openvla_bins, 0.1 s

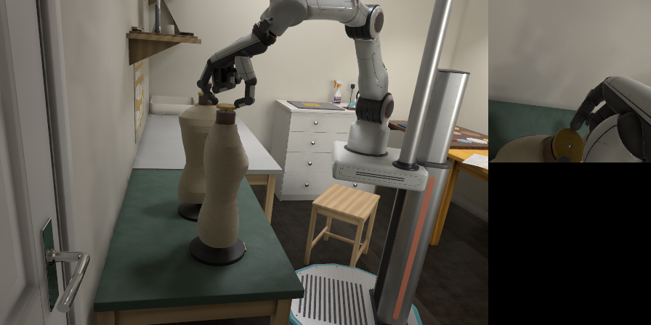R -47 -149 954, -7 94 32, -93 -18 31, 28, tips 24 33 157, 23 100 159, 9 64 89, -14 62 80, -31 60 72. Base. Camera 608, 8 -94 -32

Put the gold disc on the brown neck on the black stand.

128 129 129 128 128 128 24 128 128 128 128 128 128 128 128 128 128 128 128 128 128 128 128 128 128
